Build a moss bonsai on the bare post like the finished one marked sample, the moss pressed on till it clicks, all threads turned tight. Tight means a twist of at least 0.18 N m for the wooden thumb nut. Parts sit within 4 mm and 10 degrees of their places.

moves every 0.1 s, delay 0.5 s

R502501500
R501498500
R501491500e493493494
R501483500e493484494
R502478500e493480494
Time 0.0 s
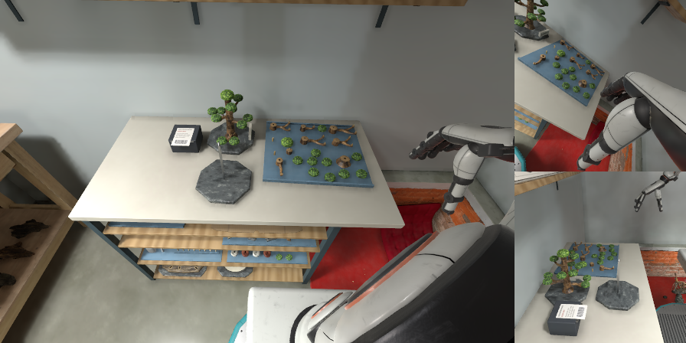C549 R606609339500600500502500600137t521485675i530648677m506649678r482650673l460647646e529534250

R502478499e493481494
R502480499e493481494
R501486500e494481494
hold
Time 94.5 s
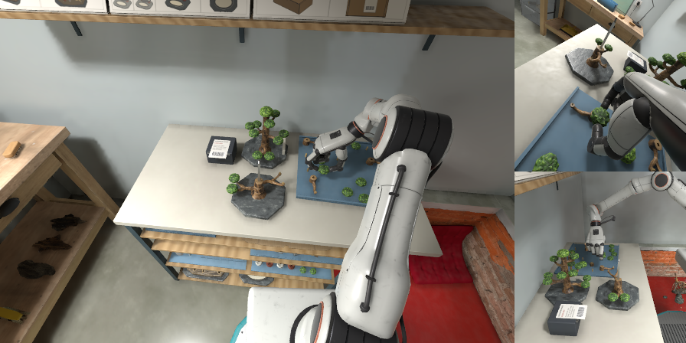C549 R558675400501599489400501500022t524537654i524596656m509564589r486561579l469559572e563565325

R457485484498487501500
R470490488498491501500
R484494494499495502500
hold
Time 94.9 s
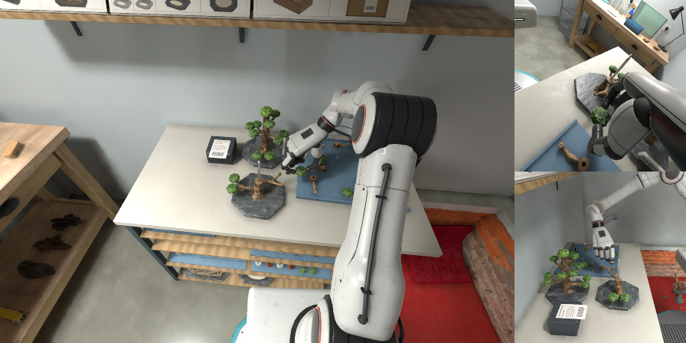C549 R534668391505599490404502473022t524537654i524596656m509564589r486561579l469559572e550557320

R501499499499500501500
hold
R501500499
R502504497
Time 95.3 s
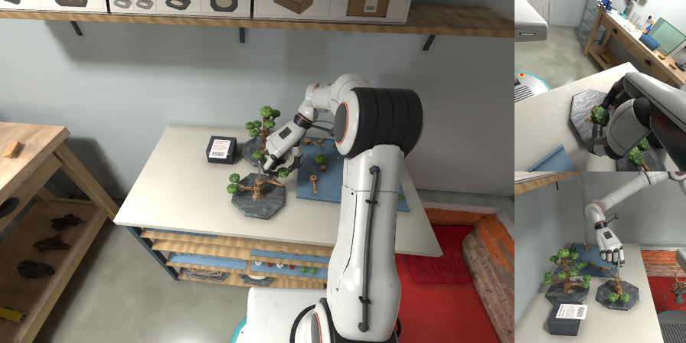C549 R521663386506599490409501459022t524537654i524596656m509564589r486561579l469559572e543554318

R504509495
R506513493
R506515492
R503511494
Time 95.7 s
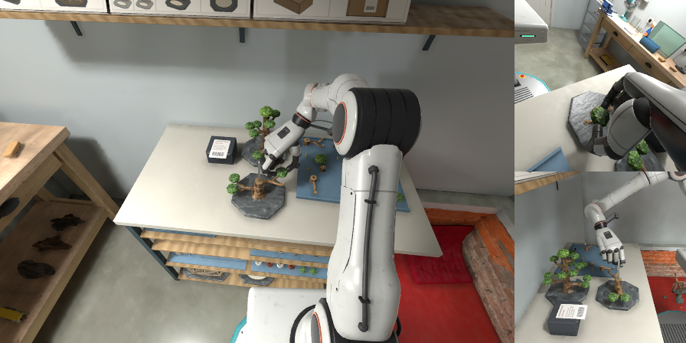C549 R521663386505599489409500459022t524537654i524596656m509564589r486561579l469559572e543555319

R501505497
R500503499
R501504499
R501504499
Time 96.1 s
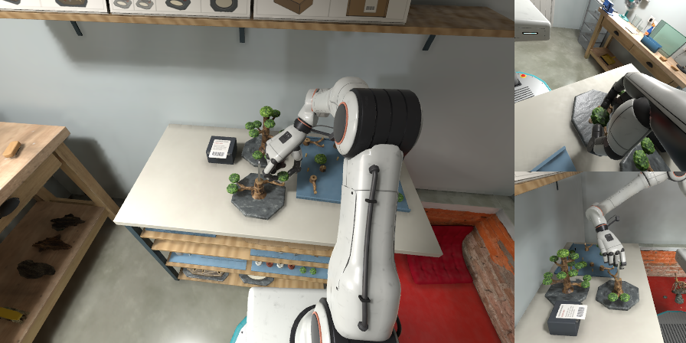C549 R523669383505599489409500459022t524537654i524596656m509564589r486561579l469559572e544555319

R500504499
R500503499
R500503499
R500502499
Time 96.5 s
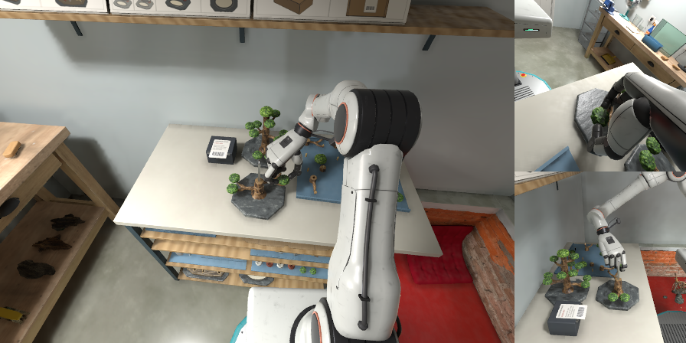C549 R523671383505599489409500459022t524537654i524596656m509564589r486561579l469559572e544556320

R500502499
hold
hold
hold
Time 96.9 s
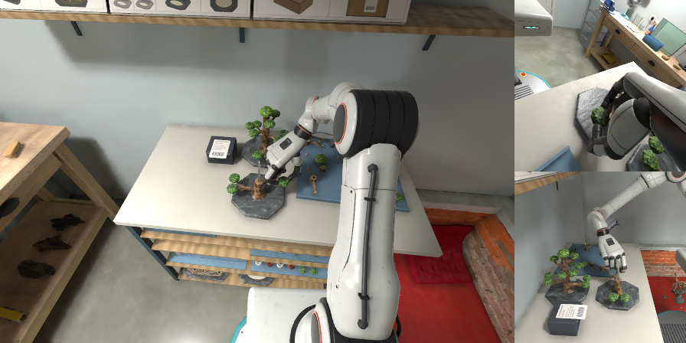C549 R523673383505599489409500459022t524537654i524596656m509564589r486561579l469559572e544557321

Rt500504499i501496499
Rt500499500i500499500
Ri500501500
Rt500499500i500502500
Rt500499500i500503500
Rt500498500
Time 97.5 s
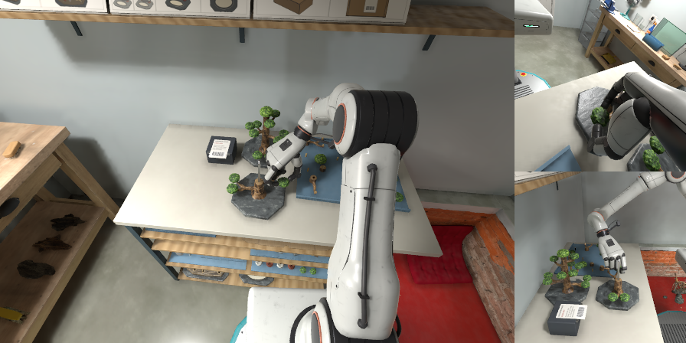C549 R523674383505599489409500459022t524537654i524596656m509564589r486561579l469559572e544557321

hold
Ri500501500m500499504r500499502l500499502
Rm500499508r500495505l502496504
Rt499500500i499501500m500499508r500499507l501497507
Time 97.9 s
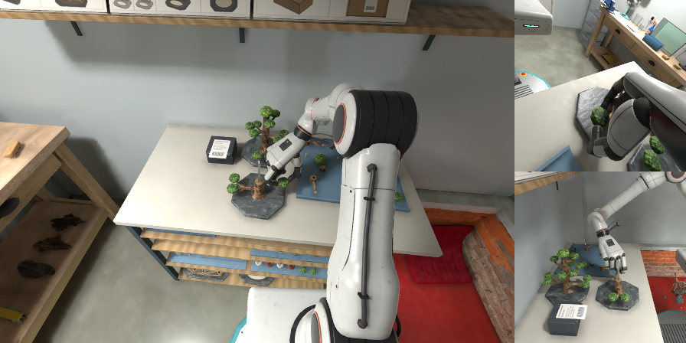C549 R523674383505599489409500459025t524535655i524598656m509564589r486561579l469559572e544557321

R501498499m500500509r500499505l501499505
R501495499m500500508r500499509l500500503
R501494499m500500507l500501505
Rr500499506
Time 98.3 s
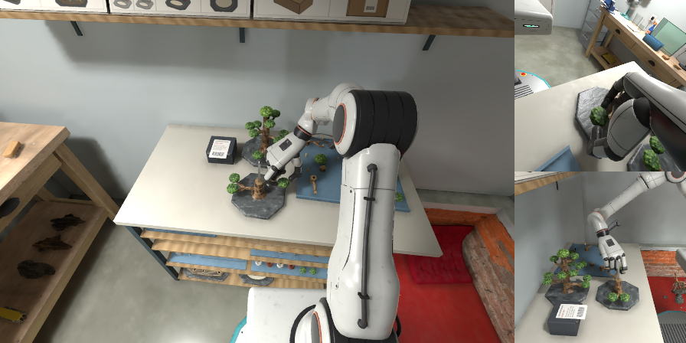C549 R523674383505599489409500459027t524533655i524599656m509563593r486560581l469558574e544557321

R500499499
Rl501500502
Rl501499501
hold
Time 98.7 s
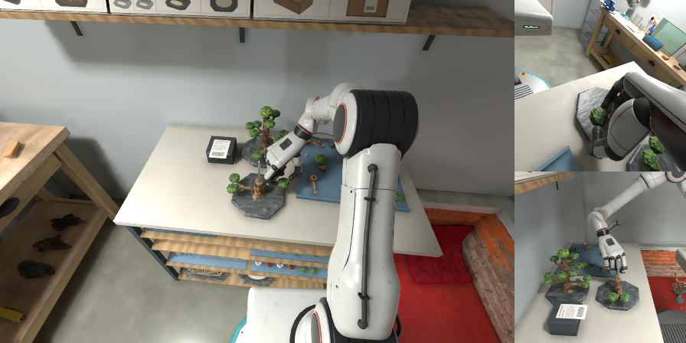C549 R523672383505599489409500459027t523533655i523600656m509562604r486557591l469556580e544556320

Rl500499501
R501499499
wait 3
Rt501507500i501495500
Ri501489500
hold
Rt500498500i500500499
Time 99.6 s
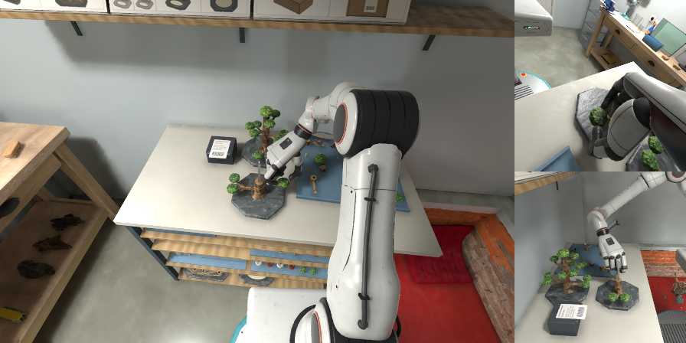C549 R523672383505599489409500459027t523533655i523600656m509562605r486557593l469555585e544556320

R501500499t500506497i501495497m500500498r500500498l501500498
Rt501512495i502490495m500500495r500500496l501501496
Rt501509497i502491497
R501500499t501509497i501490497m500500495r500500496l501501496
R501502499t501510497m500500496r500500496l500501497
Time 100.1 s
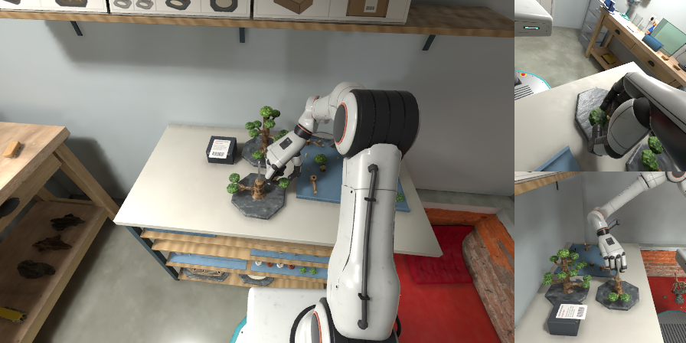C549 R523672383505599489409500459020t524537655i524594657m509562605r486557593l469555585e544556320

R501504499i501489496m500500496r500500496l500501497
R501506499t502512496i502489496m500500496r499501497l500501497
R501507498
R501509498t502513495i502488496m500501497r499501498l500501498
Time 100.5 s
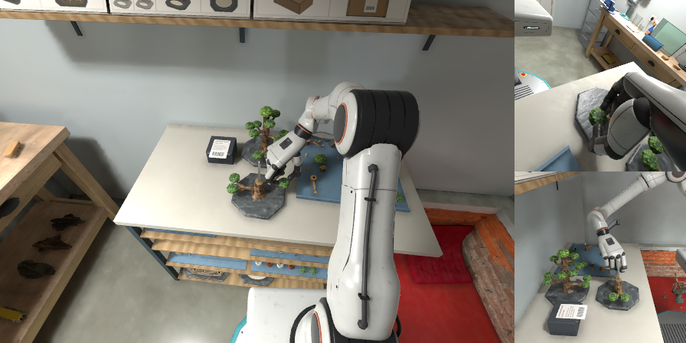C549 R523672383505599489409500459019t524538654i524594656m509562600r486557589l470556580e544557320

R501510499t501514495r500502498
R502512499
R502515498t501515496i502487497m500500498r500502498l501500498
R502517498
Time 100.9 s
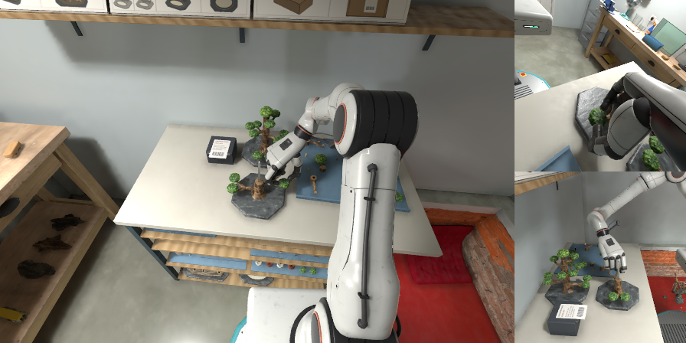C549 R523674383505599489409500459019t524538655i524594655m509562595r486558585l470558577e544557321

Rt501517496i502485497r500501498
hold
Rt501518496i502484497m500501499r499501498l500501499
hold
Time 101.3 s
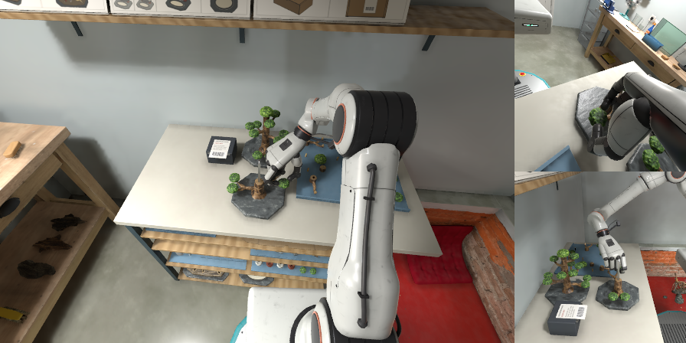C549 R523674384504599489408500460020t524537653i525594653m509563593r486560583l469558575e544557322

hold
R502511498t501509498i501492499
R502506498t499500500i500499500m500499501r501500501l500499501
R502506498t500499500i500501500
Rt500498500i500502500
Rl501500500
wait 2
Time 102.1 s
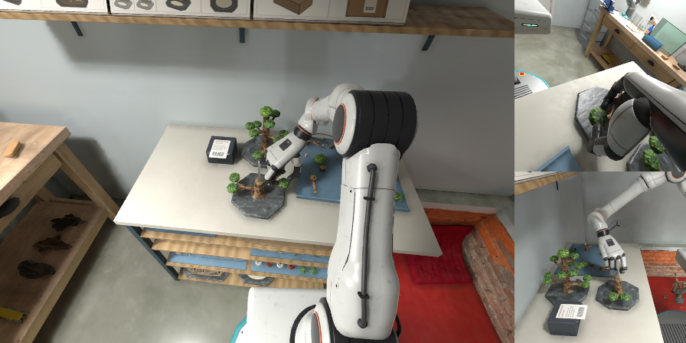C549 R523674383505599489409500460021t525537653i525594653m509564591r485561580l469559573e544557321

R501499499i500498500
hold
Rt500504502i499503503m500499514r499496512l501497511
Rt500503501i499502502
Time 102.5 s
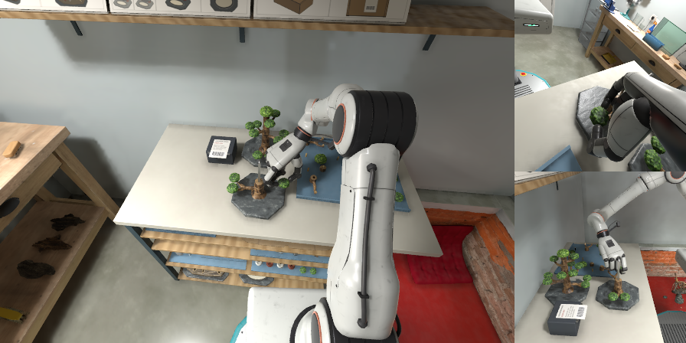C549 R523675383505599489409500459024t524535653i525597653m509563591r486561581l469559574e544557321

Rt499504500i499500501m500500507r500498506l501498506
Rm500500496r500501497l500501497
Rm500500495r500500496l501501496
R500499499t500502500i500498500m500500496r500500496l501501496
R500498499m500500496r500501496l500501497
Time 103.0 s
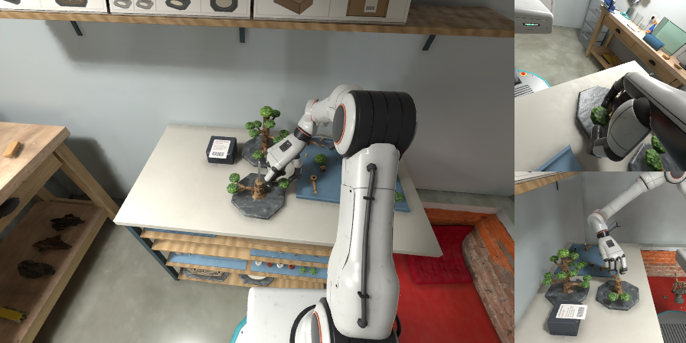C549 R523675383505599489409500459023t524536654i524598655m509562599r486558588l470556579e544557321

R500496499t501502500m500500496l500501497
R500495499t501503500
R501495500m500501498r500501498
R501495500
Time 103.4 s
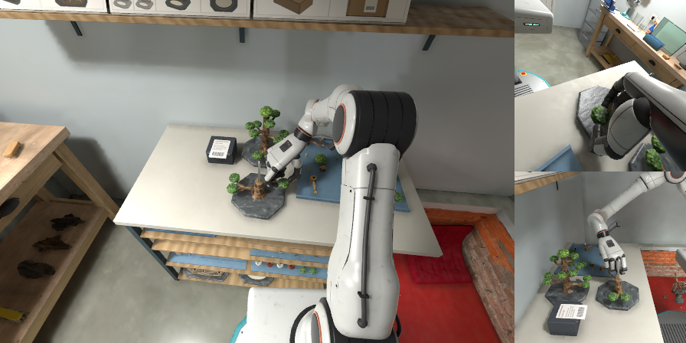C549 R523675383505599489409500459022t524537654i524598656m509562599r486557588l470557580e544557321

R501495500
R500495499i501497499
R501496499
Rt500501499
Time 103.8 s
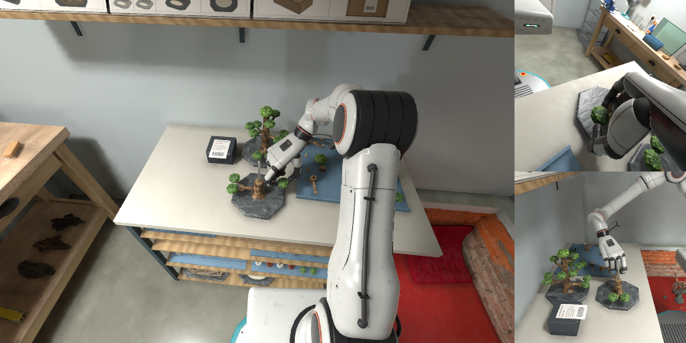C549 R523674383505599489409500459021t524538654i524598656m509562595r486558585l470558577e544557321

R501498499
hold
R501499499t500501500i500497499
R501504499i500499500
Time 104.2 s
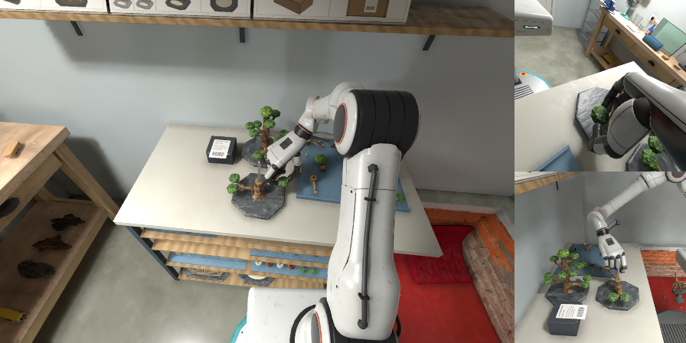C549 R523672383505599489409500459021t524539655i524599657m509563594r486559584l470558576e544556320

R501509499t500499500i500501500
R501505499t500499500i500502500
R500496499t500498500i500503500
R500487499t500497500i500503502
R503482499t499495502i499502503m500500502r500500502l500500501
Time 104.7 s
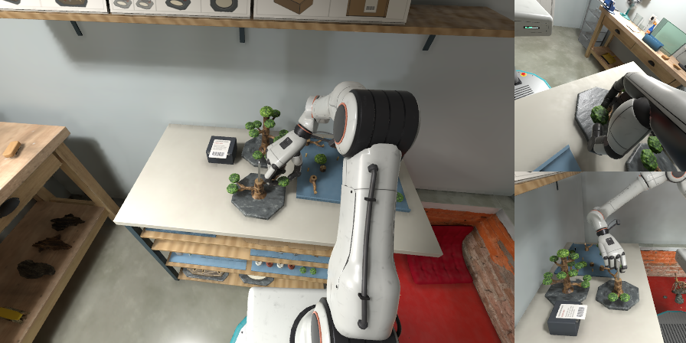C549 R523673383505599489409500459022t524538655i524599657m509563594r486559584l470558576e544557321

R519479500499502500500t499495502i499500501m500499506r500499505l501498503
R537479502498505499500m500499508r500499506l501498504
R548482504498506499500m500499507r500499507l501498504
R550486504498507499500t500499500m500500505r500499504l500499503
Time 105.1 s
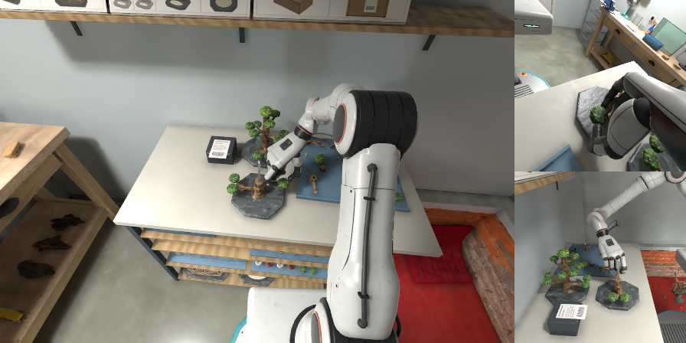C549 R523672383505599489409500459025t524536655i524602657m509563594r486559584l470558576e544556320

R555492504497507499500m500500503r500500503l500500503
R558499504497507499500m500500502r499500502
R559509504497507499500l500500502
R558517504497507498500r500500501
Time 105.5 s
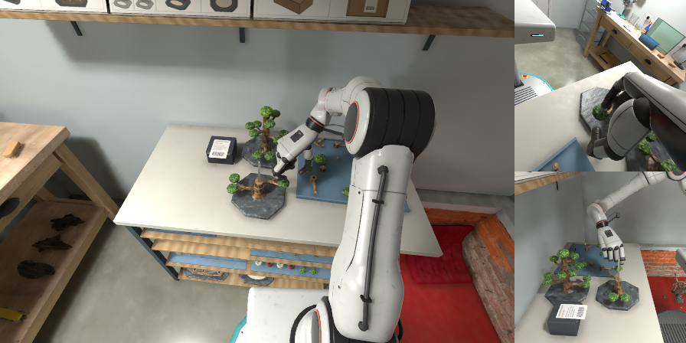C549 R536663384505599487406500465029t523532656i523602658m509562602r486557590l470556581e550555318

R555525504497508498500
R553531504497508498500
R551535503497507498500
R546534503498507499500
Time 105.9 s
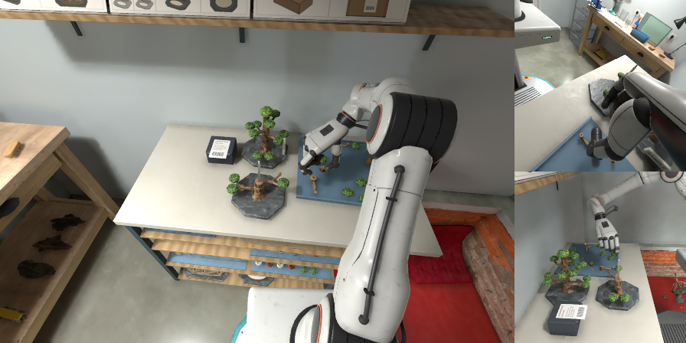C549 R561663387503599483403499475030t523531656i523602658m509562605r486557593l470555584e561560321

R537529502499505498500
R526521501499504498500
R513511500
R504503499
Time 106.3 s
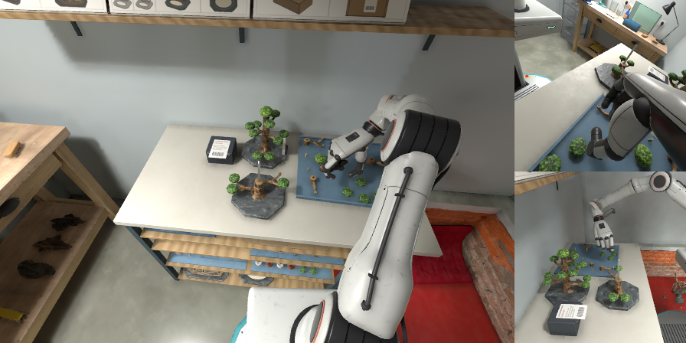C549 R584675389502597478401499487030t523531656i523602658m509562605r486557594l469555584e574575327

hold
hold
hold
hold
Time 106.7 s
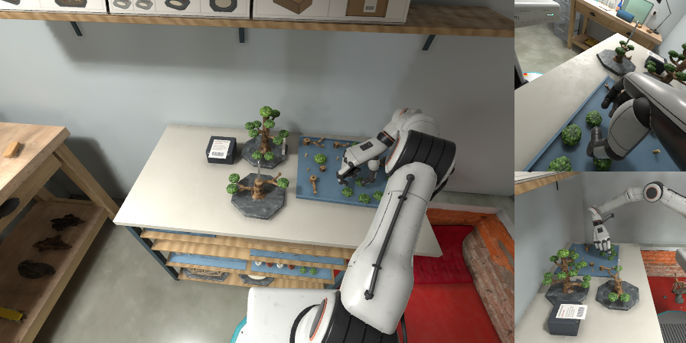C549 R596685390501597475400499494030t523531656i523602658m509562605r486557594l469555584e581586330

R499499500
hold
hold
hold
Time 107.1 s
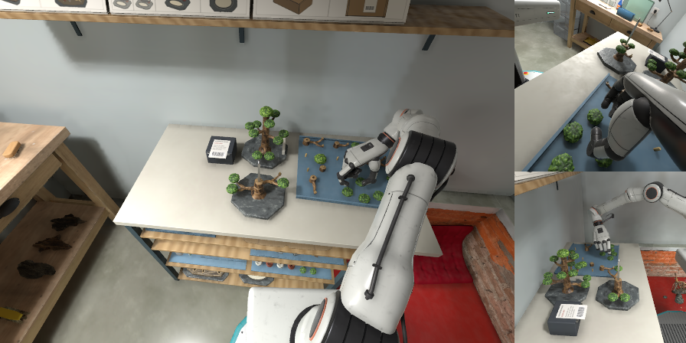C549 R596685390502597476400500493030t523531656i523602658m509562605r486557594l469555584e581585329

R494505496
R489512494
R489518494
R491521495
R495518497
R498513498
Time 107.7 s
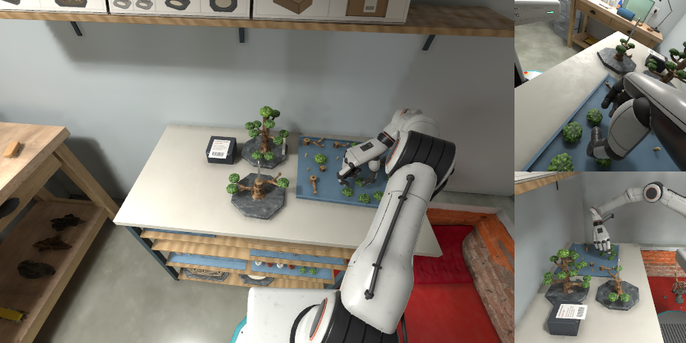C549 R595685390502597476400500493030t523531656i523602658m509562605r486557594l469555584e581585329

R500509499
R500505499
R500505499
R500505499
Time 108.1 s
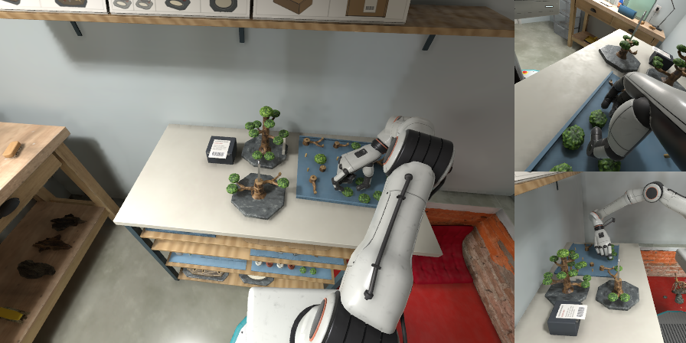C549 R591693388502597475400500493030t523531656i523602658m509562605r486557594l469555584e580586330

Rt499500501
Rt498499501
Rt499502499i500498499
Rt500505499i501495499
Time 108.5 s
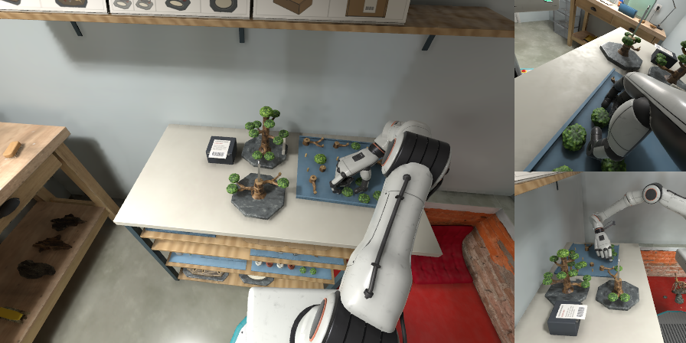C549 R591696389502597476400500493029t524531656i523602657m509562605r486557594l469555584e580587331

hold
Rt500505500i501495500
Rt500505501i500496501
Rt499501500i499500500
Rt499503500i500498500m500500498r500500497l501501498
Ri500498499m500500495r500500496l501501496
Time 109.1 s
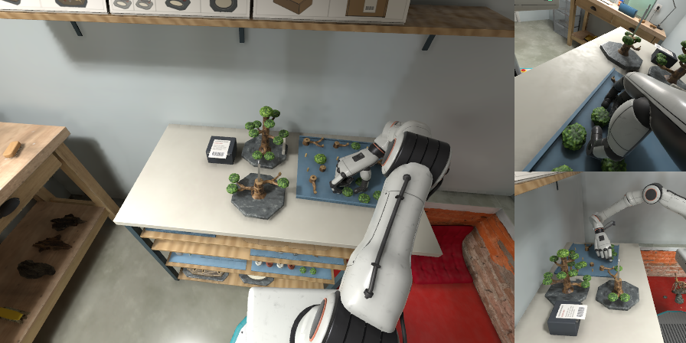C549 R591696389502597476400500493024t524534654i524598656m509562605r486557594l469555584e580587331

Rt500503500r500500496
Ri501497500m500500495r500500496l501501496
Rt500503500m500500496r500500496l501501497
Ri500497500m500500496r500500496l500501497
Rm500500496r500501496l500501497
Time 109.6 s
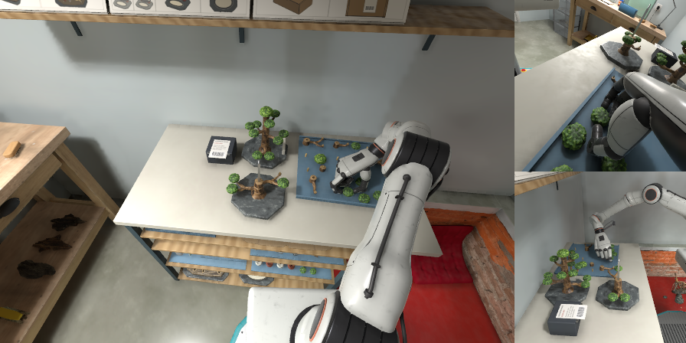C549 R591696389502597476400500493022t524536654i524597655m509562603r486557591l470556582e580587331

R499500498t499504500i500496500m500500496r499501496l500501497
R495489499t500507499i501494499m500501496l500501497
R488477501500502500500m500501496r499501497
R471471506500506500500t501508498i501493498l500501498
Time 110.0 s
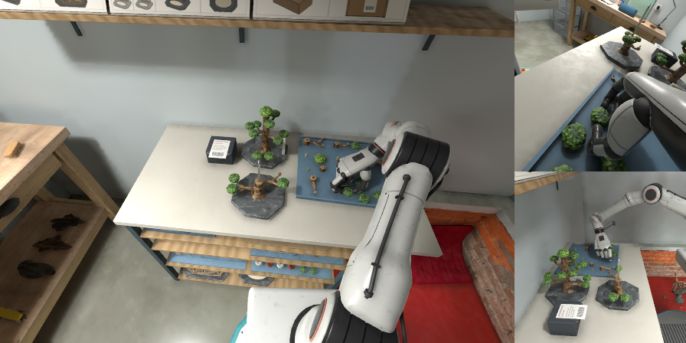C549 R591696389502597476400501493022t525536654i524597655m509562597r486557587l470557578e580587331

R454474509500509500500t501507498m500501497r500502498l500501498
R442477511500512500500t501506498i501494498r500502498
R439478512500513501500
R439479512501513501500t501507498i501493498r500502499
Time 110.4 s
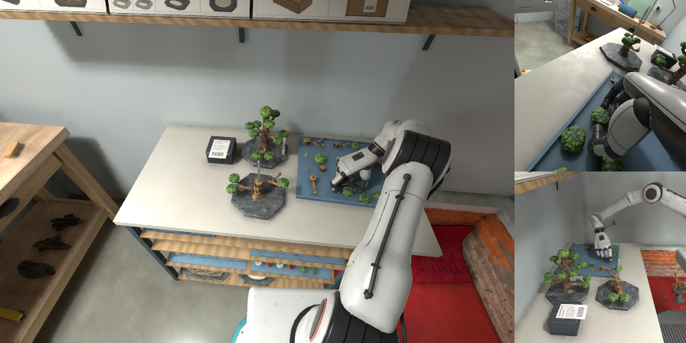C549 R589692389502597476400500495022t524537654i524596656m509563592r486558582l469558574e578583330

R439480513501513501500t500508498
R440480512501513501500
R441480512501513501500
R444481511501512501500
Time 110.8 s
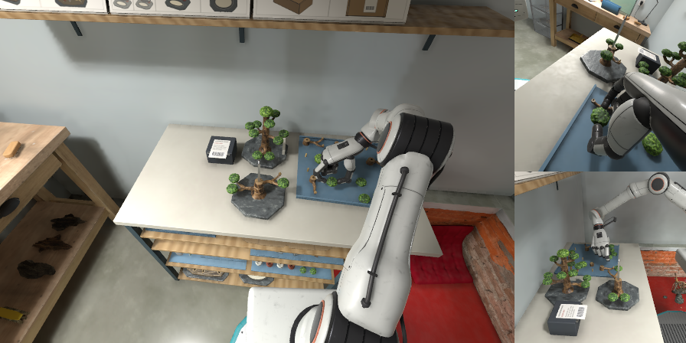C549 R566682393498597475401501511022t524537654i524596656m509564589r486560580l469559572e568571327

R448482510502511501500
R458485508502509501500
R469489506501507501500
R484494503501504501500
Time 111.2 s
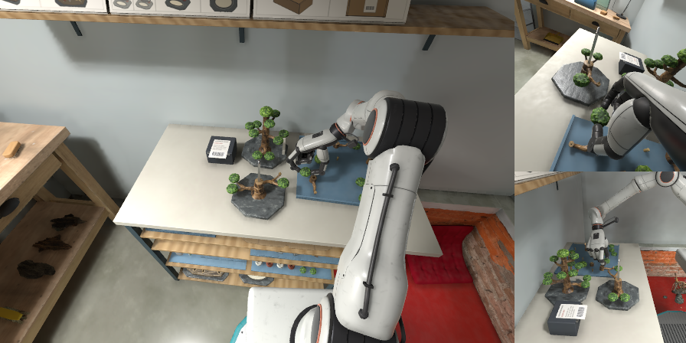C549 R539674398494597476405502530022t524537655i524596656m509564589r486561580l469559572e556561322

hold
hold
Rt501505498i501495498
R501500499501500501500t501503499i500497499
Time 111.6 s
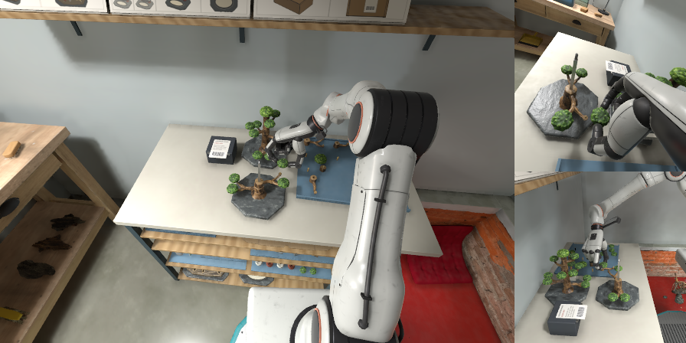C549 R521668402491597477409502542022t524537655i524596656m509564589r486561580l469559572e549555319

Rm500500502r500499501l501500501
R501500496l501499502
R502501491m500499503r500499502
R503504485
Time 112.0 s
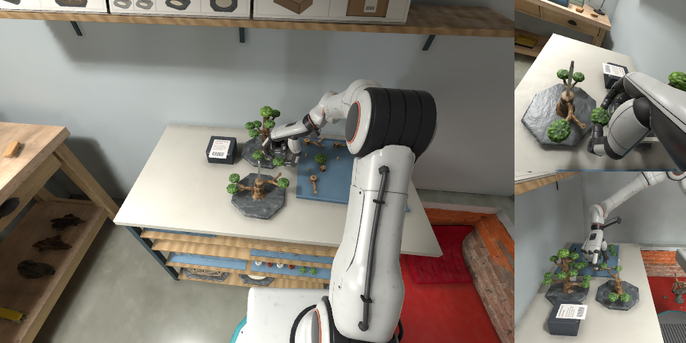C549 R519667402490597478410501544022t524537655i524596656m509564589r486561580l469559572e548555318

R505506481
R504505483
R502503492
R501503498499500500500
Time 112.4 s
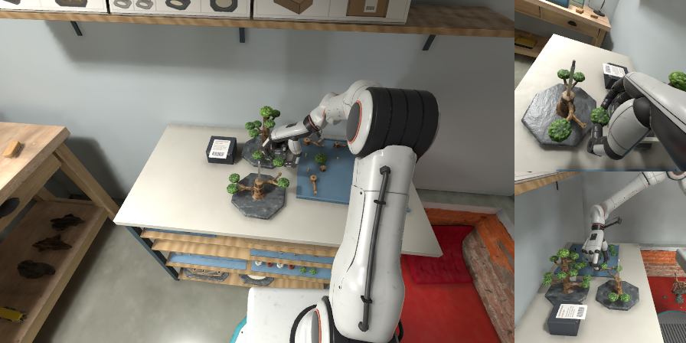C549 R519668401489597479410500544022t524537655i524596656m509563591r486560581l469558574e548554317

R500504499
R500504499
R500504499
R500504499
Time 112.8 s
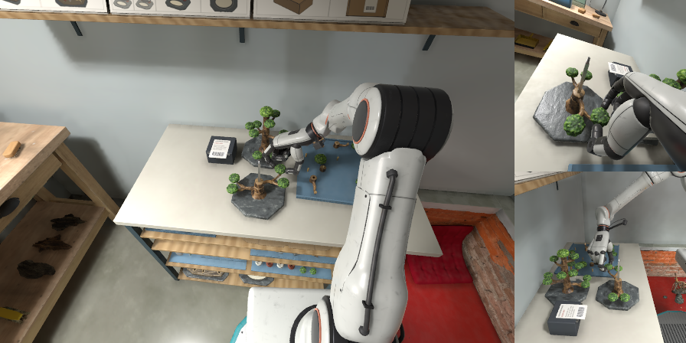C549 R521670395489597479410499544022t524537655i524596656m509563592r486560582l469558574e549552314

R500503499
R500502499
R501502499
R501502499
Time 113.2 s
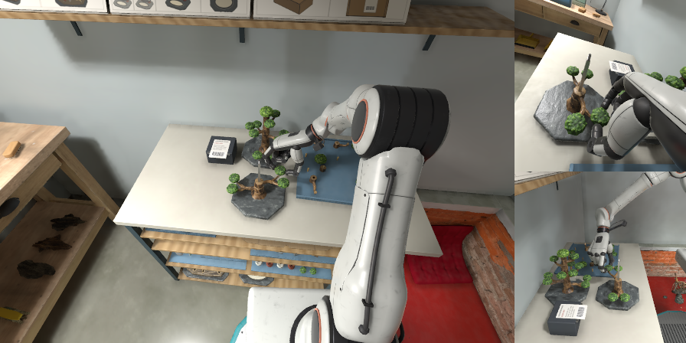C549 R521672395489597478410500544022t524537655i524596656m509563592r486560582l469558574e549553315

hold
hold
hold
hold
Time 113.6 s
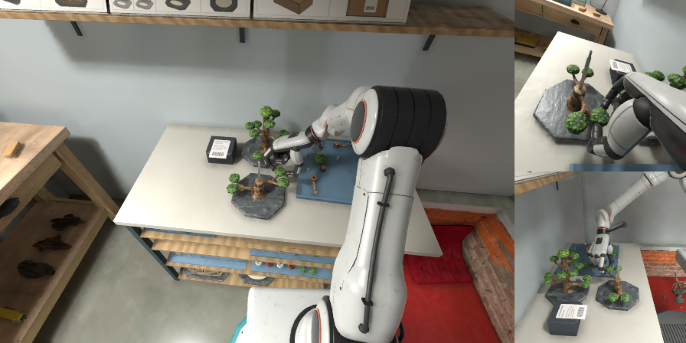C549 R521674395489597478410500544022t524537655i524596656m509563592r486560582l469558574e549553316

hold
hold
R501499499
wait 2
Rt500503499
Rt500501500i500499500
Rt500499500i500501500
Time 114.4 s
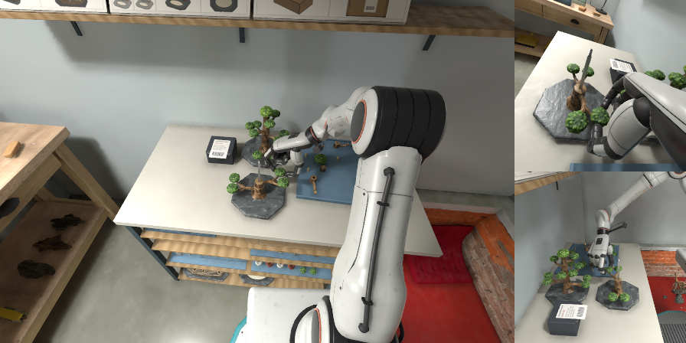C549 R521674395489597478410500544022t524537655i524596656m509563592r486560582l469558574e549553316

Rt500498500i500501500
Rt500498500i500502500
Rt500497500i500502500
hold
Rm500499504r500499503l500499502
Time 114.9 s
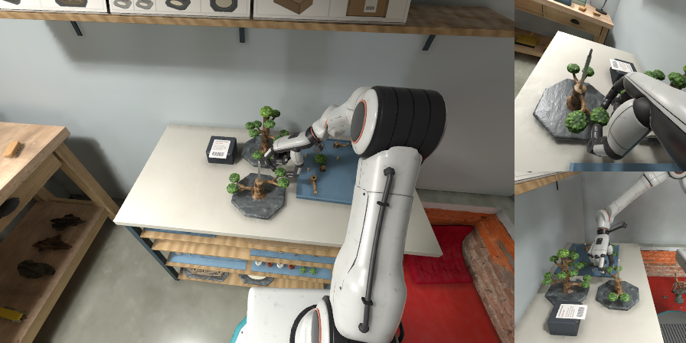C549 R521674395489597478410500544023t524536655i524597657m509563592r486560582l469558574e549553316

Rm500499508r500498506l500498505
Rt499500500m500500509r500499505
Rm500500508r499500505
R500496499m500500505r500500503l501500502
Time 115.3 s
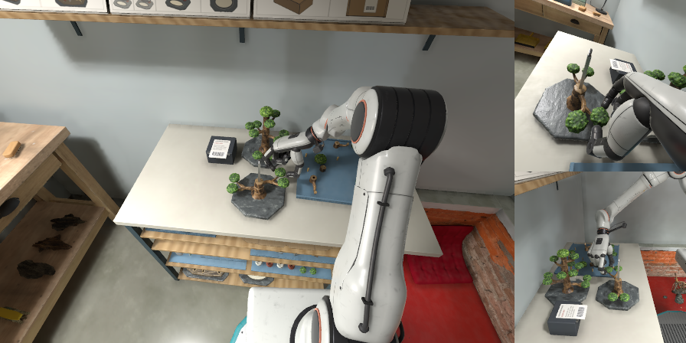C549 R521674395489597478410500544027t524533655i524600657m509563592r486560582l469558574e549553316

R500494499m500500503r500500503l501500502
R500495499m500500502r500500503l501500502
Rl500500502
Rr500499502l500500503
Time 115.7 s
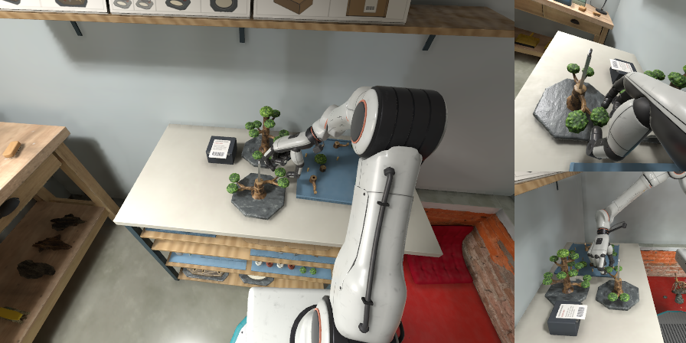C549 R521674395489597478410500544027t523533655i524600657m509562603r486559589l469556579e549553316

hold
Rt501505500i500497500r500499502l501499502
Rt501507500i501491500r500499501
Ri501490500
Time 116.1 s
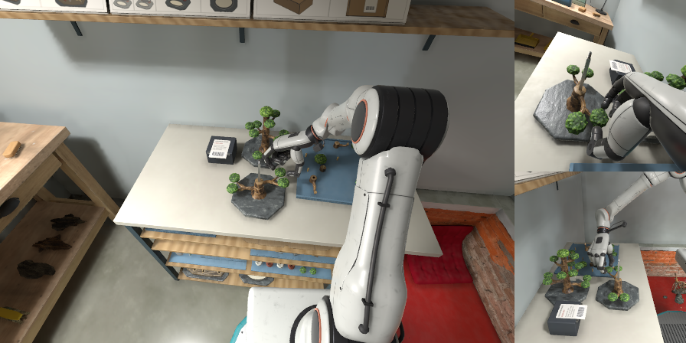C549 R521673395489597478410500544027t523533655i524600657m509562605r486559592l470556582e549553316

Rt500504500i500495500
Rt500502498i501497498m500500499
Rt500503498m500500497r500500498l500501498
Rt500505498i501495498m500500496r500501497l500501497
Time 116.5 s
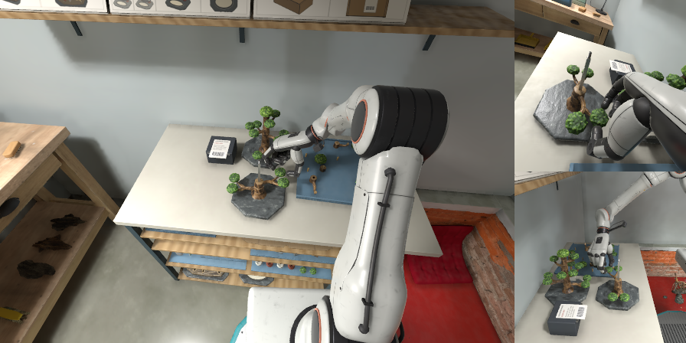C549 R521673395489597478410500544022t524536655i524597657m509562605r486557594l470555584e549553316

Ri500496499r500501496
R501501498m500500498l501500498
R501503499
R500505499t501506498i501494498m500500497r500500498l501501498
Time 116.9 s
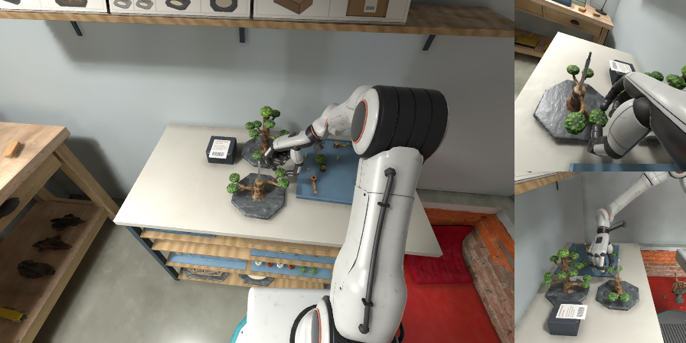C549 R521673395489597478410500544020t524537655i525594656m509562604r486557593l470555584e549553316

R500506499
R500508498t501508497i501494498m500500497r500501497l500501498
R501509498
R501511498t501510498i501493499m500501498l500500499
